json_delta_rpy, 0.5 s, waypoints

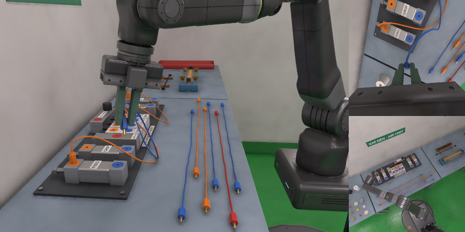R 608 327 991, 20 3 -98, -87 -46 -19, 14. Base. Camera 456 857 1194, 9 -93 -34, -100 -9 -1

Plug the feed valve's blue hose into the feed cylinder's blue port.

{"arm": {"position": {"x": 34.7, "y": -45.8, "z": 5.5}, "rotation": {"roll": -19.0, "pitch": -6.4, "yaw": 10.2}, "grip": 0.00}, "base": {"forward": 0.0, "left": -0.1, "turn_left": 0.0}}
